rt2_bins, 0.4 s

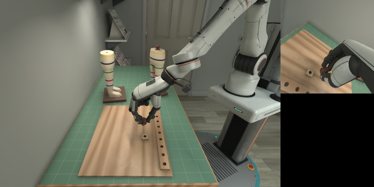R 703 29 90, 5 -1 -100, 91 -42 5, 15, tips 22 48 176, 34 85 178, 8 83 178, -14 57 87, -30 57 78. Base. Camera 910 464 492, -34 -80 -50, -92 39 1

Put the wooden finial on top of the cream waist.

0 133 87 191 127 128 127 255 128 131 127 128 126 127 128 127 127 128 129 124 127 129 124 128 128 128
